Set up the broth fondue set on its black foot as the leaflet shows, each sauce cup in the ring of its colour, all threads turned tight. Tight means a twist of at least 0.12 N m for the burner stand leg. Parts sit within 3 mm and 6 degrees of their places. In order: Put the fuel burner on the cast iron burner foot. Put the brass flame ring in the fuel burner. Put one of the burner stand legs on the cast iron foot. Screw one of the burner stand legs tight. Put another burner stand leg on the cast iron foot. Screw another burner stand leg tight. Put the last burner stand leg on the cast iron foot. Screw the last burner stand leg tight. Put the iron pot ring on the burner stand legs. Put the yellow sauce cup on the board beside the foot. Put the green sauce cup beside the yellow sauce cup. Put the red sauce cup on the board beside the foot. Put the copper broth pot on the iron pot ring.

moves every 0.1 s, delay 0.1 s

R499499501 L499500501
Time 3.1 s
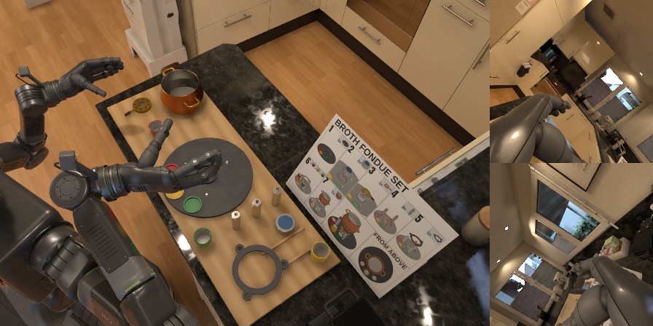C557 R472641356560488579579498439096t515488623i521606624m504606625r487607622l472604602e466674277 L403694448598498482482508402096t515512623i521394624m504394625r487393622l472396602e316769435

R499497501e497496497 L499497501e503499498
R498491500e491488491 L499491500e508496493
R498483499e486477487 L499483500e511490489
R498476499e484470486 L499476500e512483488
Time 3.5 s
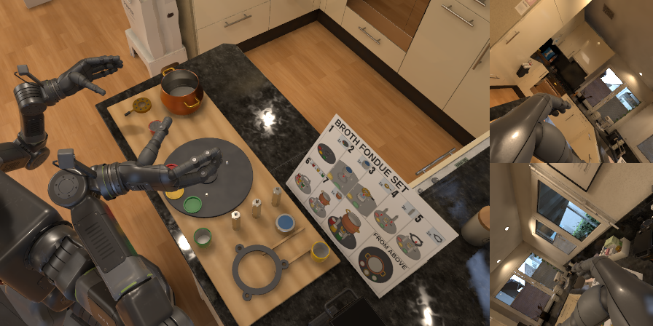C557 R472638356560488579579499439096t515488623i521606624m504606625r487607622l472604602e463669274 L403691448598498482482508402096t515512623i521394624m504394625r487393622l472396602e318767433

R498471500e483466487 L498471500e512478490
R499471501500500500500e483465488 L499472501500500500500e511477492
R500475502e486468491 L500476502e507479492
R500478503e490472493 L500479502e504481492
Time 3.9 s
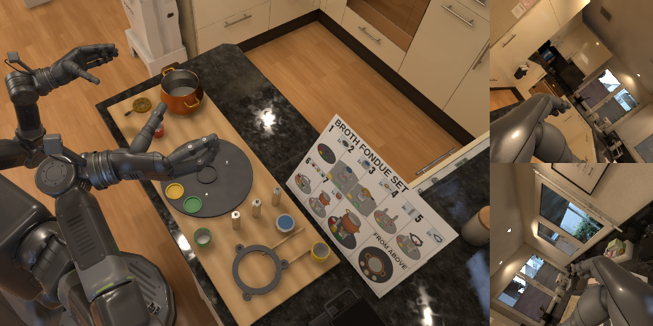C557 R472627355561488579579499439096t515488623i521606624m504606625r487607622l472604602e457655269 L402680447598498482482508402096t515512623i521394624m504394625r487393622l472396602e323757429

R500479503e491473494 L500480502e504481492
R500478502e491473494 L500479502e504480493
R499478502e491472495 L500479502e504480493
R499479502e491472495 L499479502e505480493
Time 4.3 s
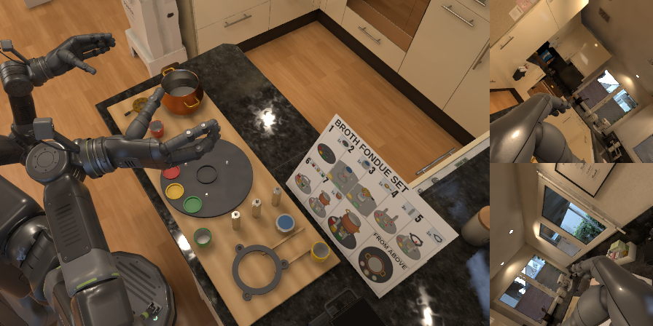C557 R472618356561488579579499439096t515488623i521606624m504606625r487607622l472604602e453644267 L403671447598498482482508402096t515512623i521394624m504394625r487393622l472396602e325749426

R499480503e491473495 L499480502e505481492
R500482503e491474495 L499482502e505483491
R500486502e492477495 L500487501e504487488
Re493487496 Le503495490
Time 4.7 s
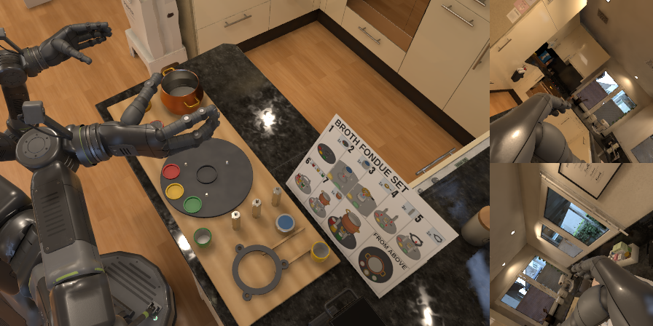C557 R473611356560488579579499439096t515488623i521606624m504606625r487607622l472604602e449633265 L403664448598498482482508402096t515512623i521394624m504394625r487393622l472396602e326742423

hold
hold
hold
hold
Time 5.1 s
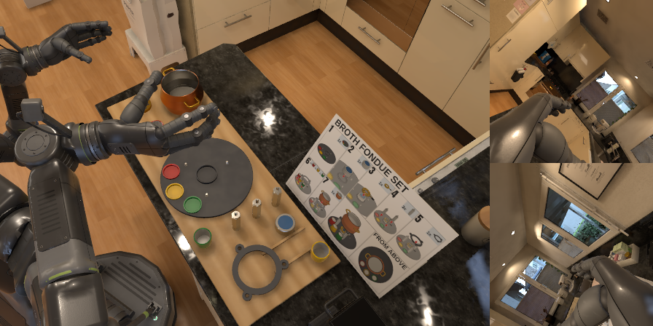C557 R473611356560488579579499439096t515488623i521606624m504606625r487607622l472604602e448632264 L403664448598498482482508402096t515512623i521394624m504394625r487393622l472396602e327742421

L499499502
hold
Li501500500r500511501l500502501
Li502500500m501500500r500542494l502524507
Li502500500m502500500r502563467l506554496
Lr503551448l507561468
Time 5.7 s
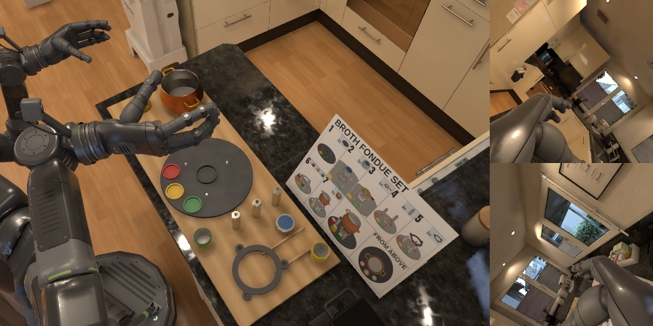C557 R473611356560488579579499439096t515488623i521606624m504606625r487607622l472604602e448632264 L403664448598498482482508402096t515512623i523395624m505394625r488437614l474423609e327742422

Ll505539455
Ll501511465
Ll500499483
Lr500500495
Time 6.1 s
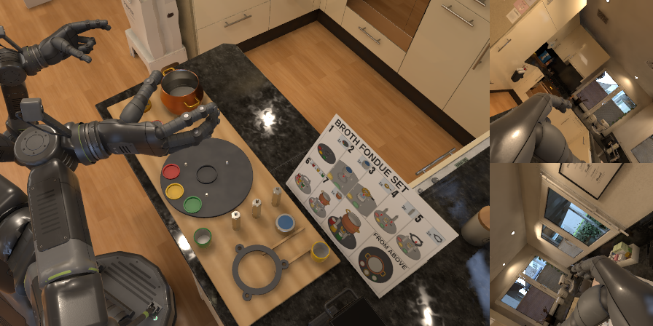C557 R473611356560488579579499439096t515488623i521606624m504606625r487607622l472604602e448632264 L403664448598498482482508402096t515512623i523394624m506394625r490460571l478461563e327742422

Ll501500497
Ri501500500r500489501l500498501
Ri502500500m501500500r500458494l502476507
Ri502500500m502500500r502437467l506446496
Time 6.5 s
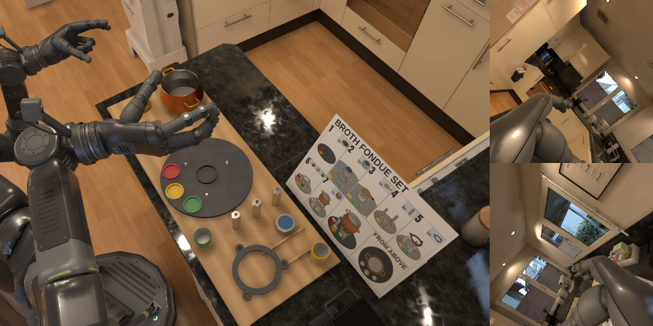C557 R473611356560488579579499439096t515488623i522605624m504606625r487590622l472598605e448632264 L403664448598498482482508402096t515512623i523394624m506394625r490460567l479461560e327742422

Rm502500500r503449447l507439468
Rr502476456l505461455
Rr501496479l501489465
Rl500501483
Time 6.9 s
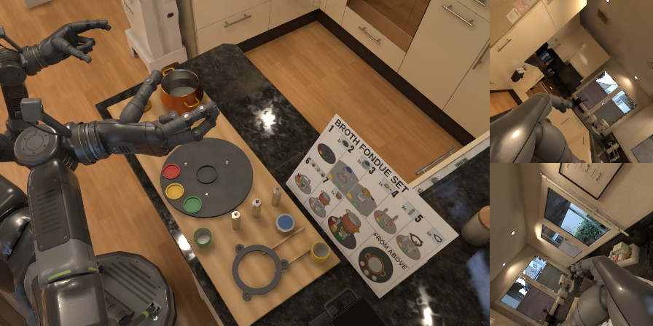C557 R473611356560488579579499439096t515488623i523606624m506606625r490539571l479538566e448632264 L403664448598498482482508402096t515512623i523394624m506394625r490460567l479461560e327742422

Rr500500498
Rr500501496l501500497 B499500495
B498502483
Rr500500498 B496504468
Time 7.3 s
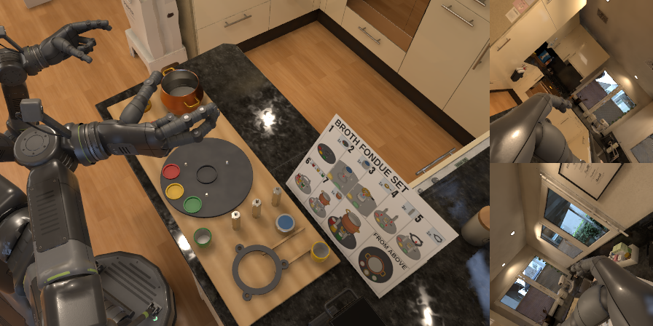C557 R473611354562488577578499437096t515488623i523606624m506606625r490540567l479539560e446632262 L405664447598498479480508402096t515512623i523394624m506394625r490460567l479461560e328742422

Rr500500499 B494505454
B492506442
B491508435
B491508432
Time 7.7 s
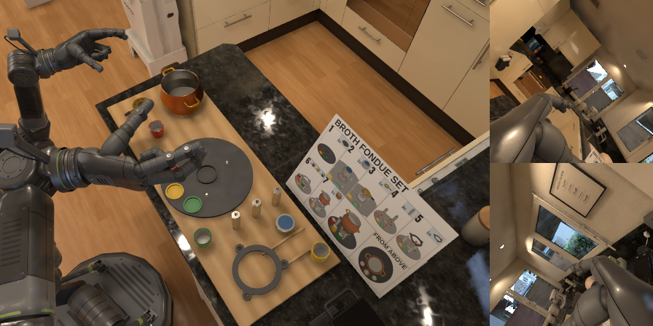C557 R468611333574488566566499425096t515488623i523606624m506606625r490540566l479539560e427632247 L417664436593498463464508407096t515512623i523394624m506394625r490460567l479461560e337742424

B492508434
B492507439
B493506448
B495504462
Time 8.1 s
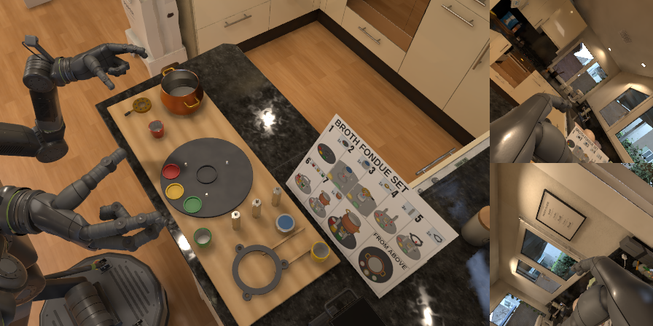C557 R459611310585488551551499414096t515488623i523606624m506606625r490540566l479539560e403632234 L428664421585498447447508416096t515512623i523394624m506394625r490460567l479461560e348742425

B497503477
hold
hold
hold
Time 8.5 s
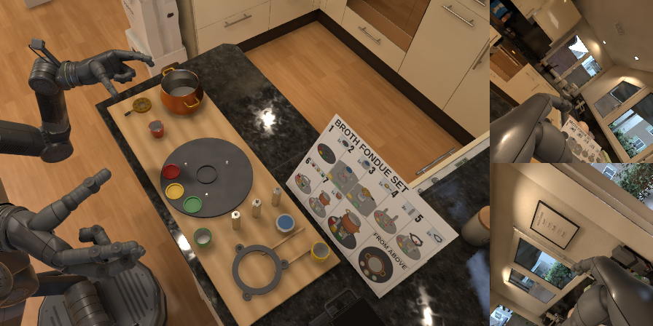C557 R457611306587488547548499412096t515488623i523606624m506606625r490540566l479539560e398632232 L430664418582498443444508418096t515512623i523394624m506394625r490460567l479461560e351742425

hold
hold
hold
R500500502
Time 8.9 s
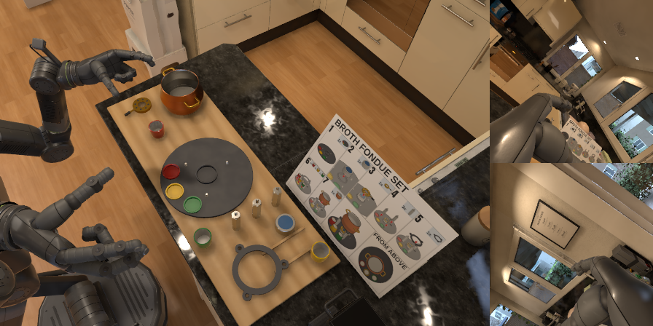C557 R457611306587488548548499412096t515488623i523606624m506606625r490540566l479539560e398632232 L430664418582498443444508418096t515512623i523394624m506394625r490460567l479461560e351742425

R503502502502499502500
R507506502505497505500e502505497
R512510503509494508500e503508496
R515515503513492511500e504512494
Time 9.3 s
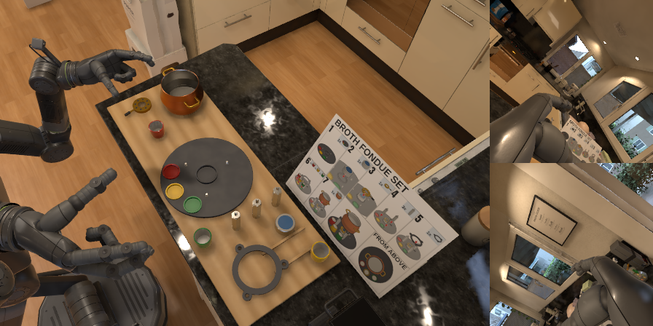C557 R460613307586490550551508414096t515488623i523606624m506606625r490540566l479539560e399634231 L430664418582498443444508418096t515512623i523394624m506394625r490460567l479461560e351742425

R518519505517490514500e507515493
R520523507521489517500e509517493
R521527511526487520500e511520493
R521529515531486523500e513524492
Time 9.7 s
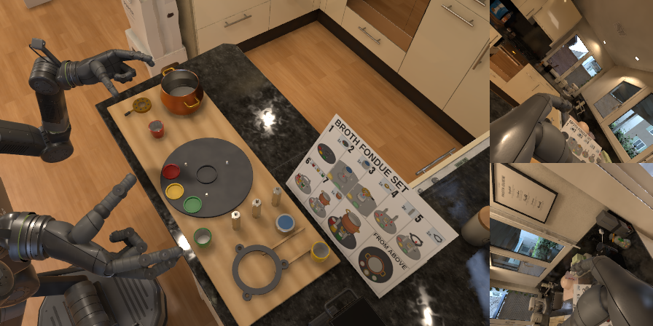C557 R468623309579492561558544431096t515488623i523606624m506606625r490540566l479539560e402641228 L430664418582498443444508418096t515512623i523394624m506394625r490460567l479461560e350742425

R520529519536484526500e514527493
R517527523541484529500e516529494
R515522527546484531500e518531496
R513517531550485535500e522533499
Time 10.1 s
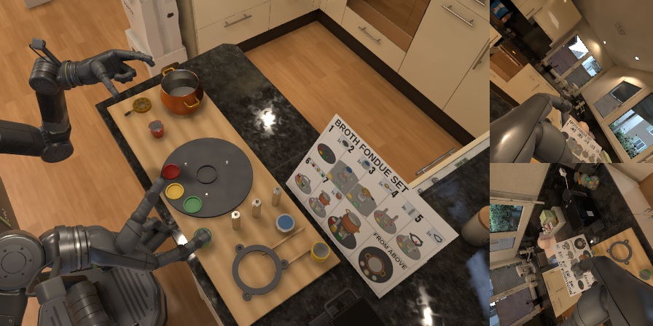C557 R475634318569484571540590482096t515488623i523606624m506606625r490540566l479539560e409652226 L430664418582498443444508418096t515512623i523394624m506394625r490460567l479461560e350742425

R513511532554485538500e524536502
R514504532557486542500e526535506
R518496530558488544500e527535508
R524491527559489548500e530533513
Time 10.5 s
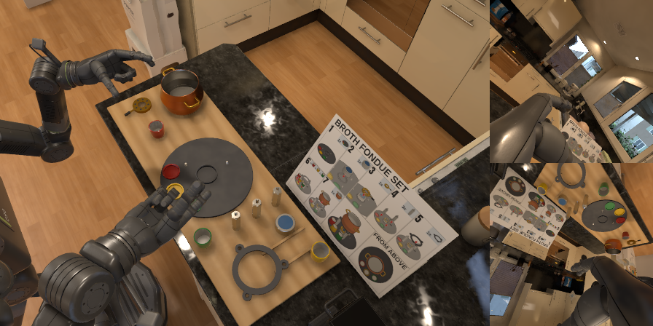C557 R481636330570469564482579558096t515488623i523606624m506606625r490540566l479539560e419666228 L430664418582498443444508418096t515512623i523394624m506394625r490460567l479461560e351742425

R531489524559490552500
R540492520558492554500e531531521
R549498518556493556500e530526524 Le499499499
R557507518555495559500e530522527
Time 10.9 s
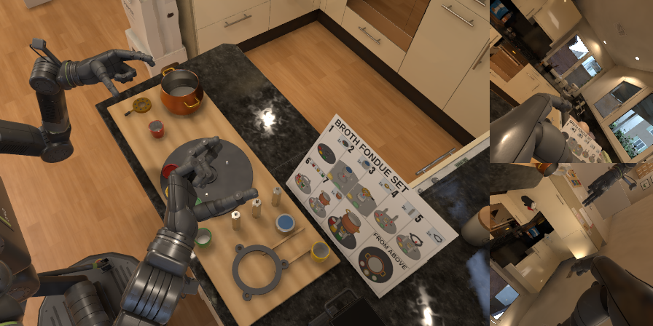C557 R497634338584482551446483582096t515488623i523606624m506606625r490540566l479539560e432679236 L430664418582498443444508418096t515512623i523394624m506394625r490460567l479461560e350742425

R561519521552497560500
R562534524548500560500
R559546527543503558500
R555559531538506558500e527510541
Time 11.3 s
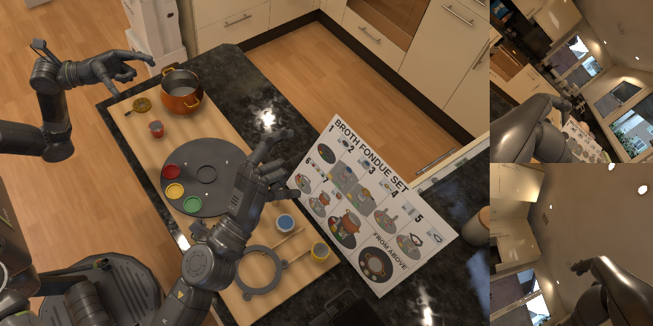C557 R523648347582521553497408540096t515488623i523606624m506606625r490540566l479539560e444686250 L431664418582498444444508418096t515512623i523394624m506394625r490460567l479461560e351742425

R546568534533508556500e524506541
R534573535528512553500e521501540
R523578534523515550500e519499541
R512576530518518545500e517495541
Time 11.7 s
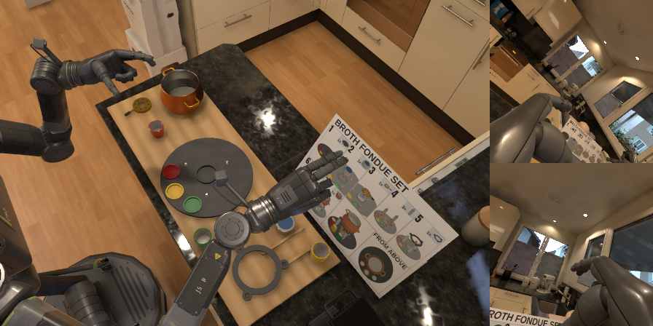C557 R538679361561554558567426498096t515488623i523606624m506606625r490540566l479539560e453687267 L431664418582498444444508418096t515512623i523394624m506394625r490460567l479461560e350742425

R503572525513520541500e514493539
R495566519508522537500e512492539
R490558513504522532500e509491536
R486549508501522527500e507489534
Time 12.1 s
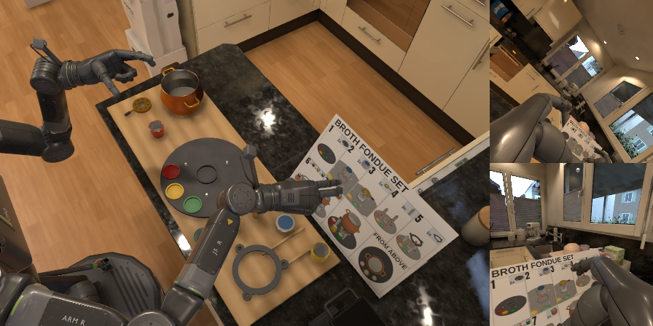C557 R537708370543574552590472466096t515488623i523606624m506606625r490540566l479539560e458685283 L431664418582498443444508418096t515512623i523394624m506394625r490460567l479461560e350742425

R483540503499521522500e505489530
R482532499498520518500e504488527
R483524497497518515500e502490523
R485518496496516512500e501491521
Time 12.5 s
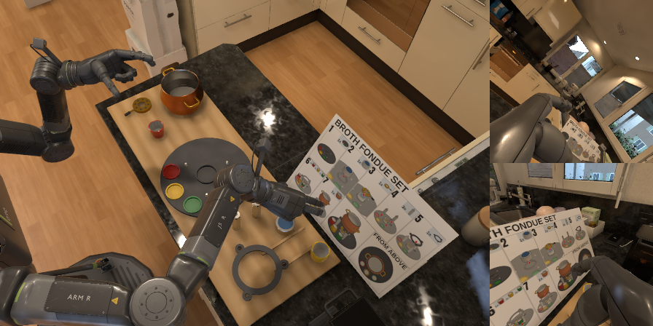C557 R530724369534585540581495441096t515488623i523606624m506606625r490540566l479539560e459680293 L431664418582498443444508418096t515512623i523394624m506394625r490460567l479461560e351742425

R487512496496513509500e501492519
R489509496496511506500e500493515
R491505496497508504500e500494511
R494501497498505503500
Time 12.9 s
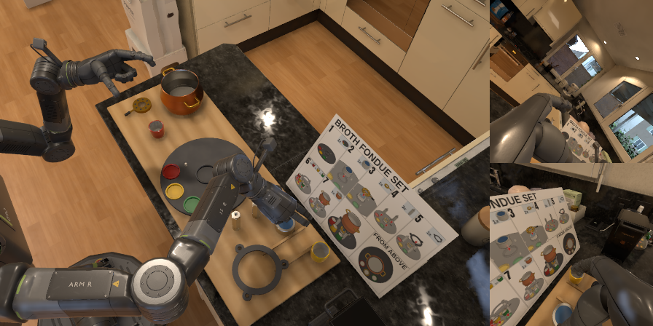C557 R526728367531590531570500429096t515488623i523606624m506606625r490540566l479539560e459677299 L431664419582498443444508418096t515512623i523394624m506394625r490460567l479461560e351742425

R496501499
hold
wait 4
R498497500
hold
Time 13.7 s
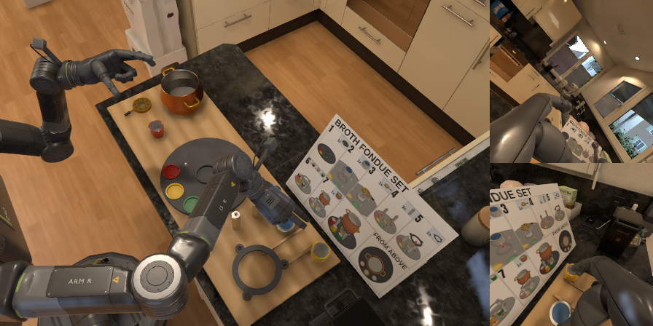C557 R525729367530591529569500428096t515488623i523606624m506606625r490540566l479539560e459677300 L431664418582498443444508418096t515512623i523394624m506394625r490460567l479461560e350742425

R498497500
hold
hold
R498503500t500501500i500497501m500499500 L495507505504502505500t500499500i501503501m500501500e488495522
R498507500t500506501i500490501m500493500 L491516510509504510500t500494501i500510501m500507500e474489542
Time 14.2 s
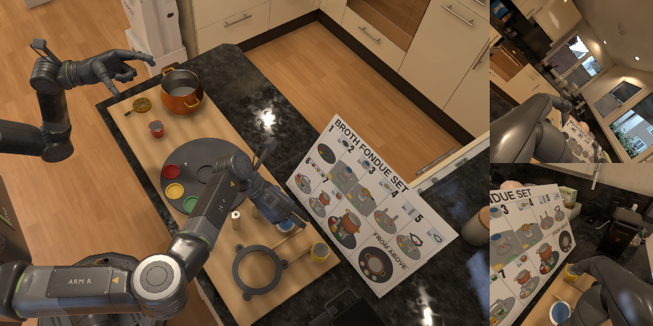C557 R525728367530591529569500428096t515488623i523606624m506606625r490540566l479539560e459677300 L431664418582498443443508418096t515512623i523395624m506394625r490460567l479461560e349741427

R498512501t500512501i500486501m500488500 L487521515512505513500t500488501i500515501m500512500e468485546
R498514502t500513501m500488500 L486522516513506514500t500486501i500512500m500512500
R499518500t500505500i501496500m500495500 L487523515513506515500t500488500i500504500m500512500
R499521498t500503500m500496500 L488523513513506515500t500495500i500504500m500505500
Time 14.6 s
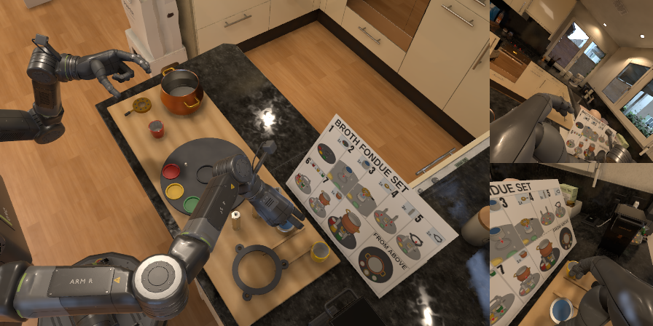C557 R525734367530591529569500428078t515500624i523591625m506594625r490540566l479539560e459680301 L426674424576523439436510424076t515499624i523410625m506406625r490460567l479461560e337735443

R500521498t500502500i500499500 L488523512513506515500t500497500m500505500
R499518499t500508501i500496500m500495500r500500498l500500498 L489523512513506514500t500493500i500504500m500502500r500499499l500500499
R499514500t500501500i500500499m500499500r500501500l500500499 L489523513514506514500t500498500i500501500
R498511500i500501500r500501500 L488523513514506515500
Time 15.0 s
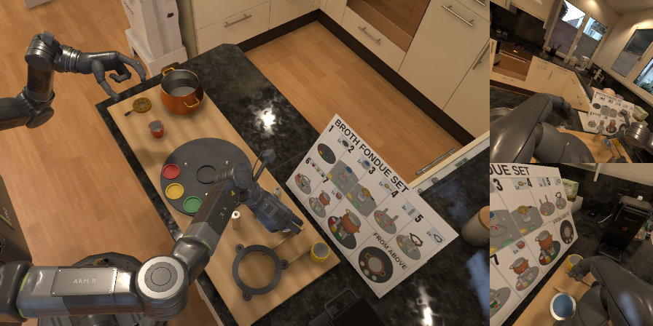C557 R525743367530591529569500428070t515505625i524589626m506590625r490540565l479539559e459685301 L421685429563549440428509431064t515492624i523413626m506412625r490460566l479461559e328729452

R499507500r500500501l500500501 L488523513513506515500
R499504499 L489524513513505515500l500500501
L489524512513505515500
R499500499 L490523511513506514500
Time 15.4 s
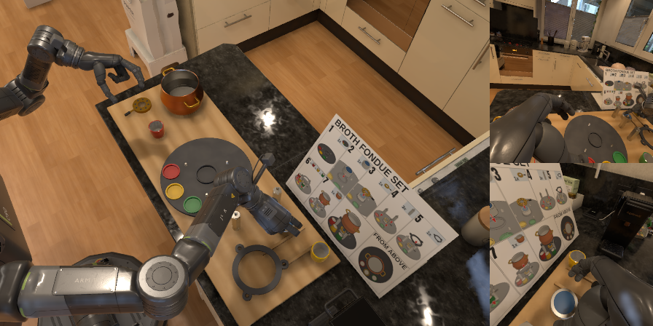C557 R525746367530591529569500428074t515502624i524591626m506591625r490540566l479539559e459686302 L416696435546571447421505439066t515493624i523413626m506412625r490459566l479461559e323722458

L491519510511505512500
L493515507508504509500
L496507504505502505500
L498502501
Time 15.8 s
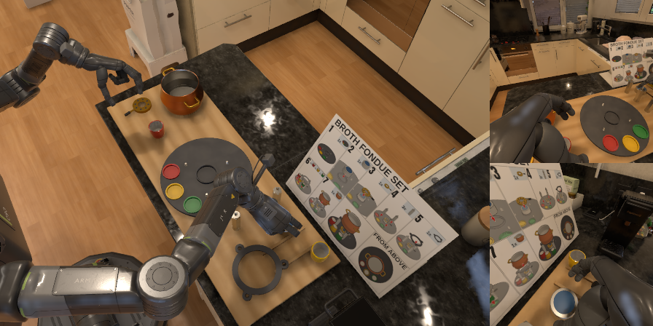C557 R525746367530591529569500428074t515502624i524591626m506591625r490540566l479539560e459686302 L412704439530584455417500445066t515493624i523413626m506412625r490459566l479461560e322719460

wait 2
L499499499
hold
R500499499 L498498498
hold
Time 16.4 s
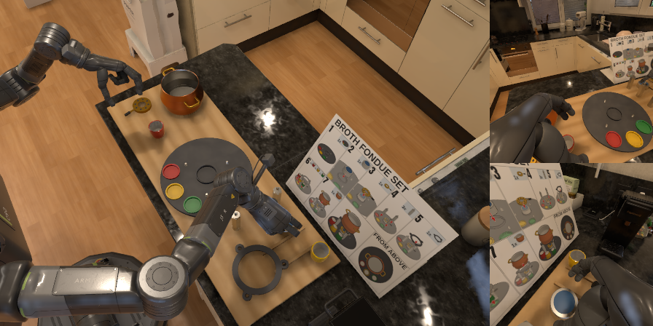C557 R525746367530591529569500428074t515502624i524591626m506591625r490540566l479539560e459686302 L412705439529585456417500445066t515493624i523413626m506412625r490459566l479461560e322719460

hold
hold
R500506498e500500502
R500514497
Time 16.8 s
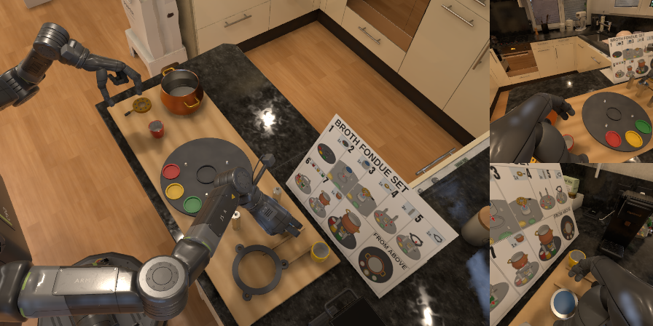C557 R525747367530591529569500428074t515502624i524591626m506591625r490540566l479539560e459686302 L412704439530585456417500445066t515493624i523413626m506412625r490459566l479461560e322719460

R500518497
R500519498t500503500i500498500m500497500
R500515499t500509500i500492500m500492500
R499511499t500512500i500489500m500488500
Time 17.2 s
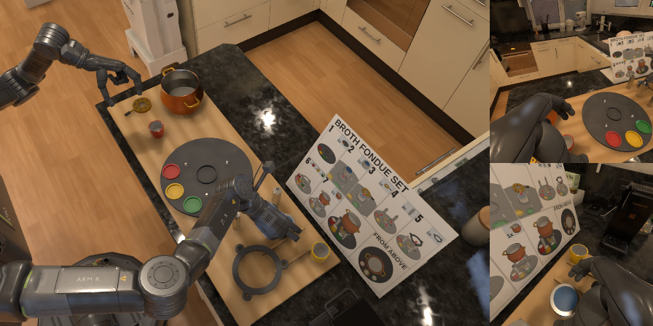C557 R526755366530591529569500428068t515505624i524588626m506588625r490540566l479539560e458690303 L412704439529585456417500445066t515493624i523413626m506412625r490459566l479461560e322719460

R499504499t500501500i500500499m500499500
R499501499t500507500i500498500m500497500r500500499l500500499
Rt501516499i499493500m500493499r500500497l501500497
Rt501525496i499487499m500487497
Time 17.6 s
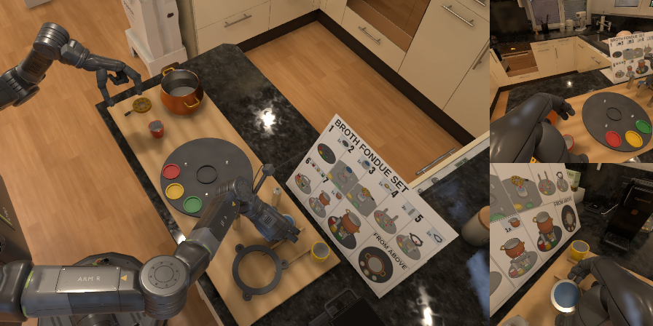C557 R525756366530591529569500428053t515513625i524582625m506581625r490540565l479539558e458690303 L412704439530585456417500445066t515493624i523413626m506412625r490459566l479461560e322719460

Ri499489499m500490498r500500497l501501497
Rt502524495i499487498m500489497r500500497l501500497
Rt502522496i499488499m500490498r500500497l500500498
Rt501520496i499489499m500491498r500500497l500500498
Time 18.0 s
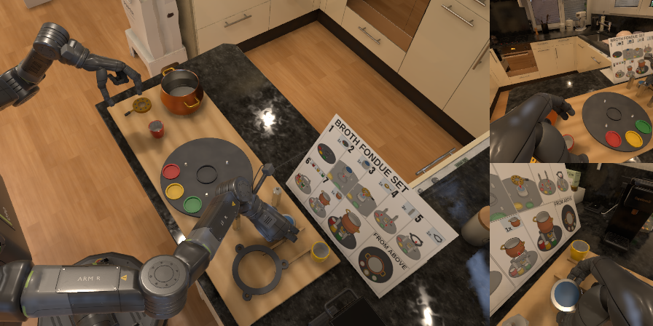C557 R525756366530591529569500428051t515515624i523581625m506579625r490540561l479539555e458690303 L412704439530585456417500445066t515493624i523413626m506412625r490459566l479461560e322719460

Rt501518497i500490499m500492499r500500497l500500498
Rt501517497i500491499m500493499l500501498
R500497499t501514498i500493499m500494499r500501498l500501498
R500486499t501513498m500495499r500501498
R499473499t501513499i499494500l500501499
